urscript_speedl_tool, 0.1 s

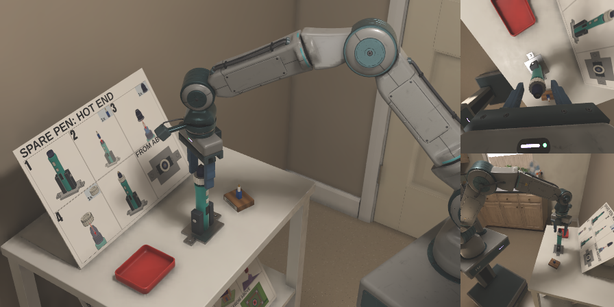R -62 988 1248, 0 100 0, -55 0 84, 56. Camera 1151, 0 60 80, 100 0 0

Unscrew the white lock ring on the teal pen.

speedl(in_tool([0.002, 0.000, 0.004, 0.00, 0.00, 0.00]), a=5)
rq_move(218)
